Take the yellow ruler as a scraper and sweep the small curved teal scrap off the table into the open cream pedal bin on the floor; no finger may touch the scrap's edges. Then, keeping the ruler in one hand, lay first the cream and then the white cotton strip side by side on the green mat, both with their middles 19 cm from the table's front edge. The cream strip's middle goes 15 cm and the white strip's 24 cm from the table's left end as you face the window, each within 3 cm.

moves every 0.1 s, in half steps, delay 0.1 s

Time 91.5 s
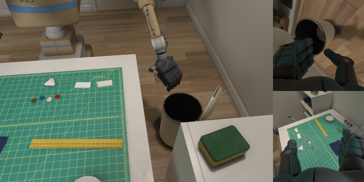C550 R374599372574557464456501410156t500404681i543593684m514593684r486593684l457593684e294629430 L551744470530588464443547567038t500534680i543470683m514470683r486470683l457470683e505637557

hold
hold
hold
hold
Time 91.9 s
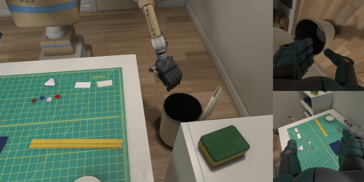C550 R374599372574557464456501410156t500404681i543593684m514593684r486593684l457593684e294629430 L551744471530588464443547567038t500534680i543470683m514470683r486470683l457470683e505637557

hold
hold
hold
hold
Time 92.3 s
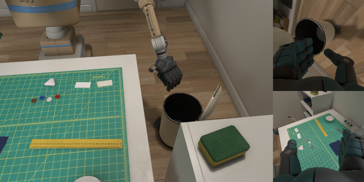C550 R374599372574557464456501410156t500404681i543593684m514593684r486593684l457593684e294629430 L551744471530588464443547567038t500534680i543470683m514470683r486470683l457470683e505637557

done
